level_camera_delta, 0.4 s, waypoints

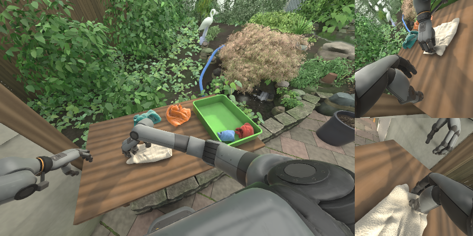R -264 655 320, -4 100 -2, -94 -4 -34, 2, tips 16 41 122, 25 59 124, 6 60 125, -13 54 121. L -443 557 212, 0 100 0, -35 0 -93, 50, tips 17 -13 123, 27 -80 125, 6 -80 125, -16 -80 121. Base. Camera 681, 0 73 68, 100 0 0

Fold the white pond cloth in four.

R497505499500500500505t500493501i500502500m500500499r499506500 L500500500500500500501t500500500i500500500m500500499r500500500 B500500500
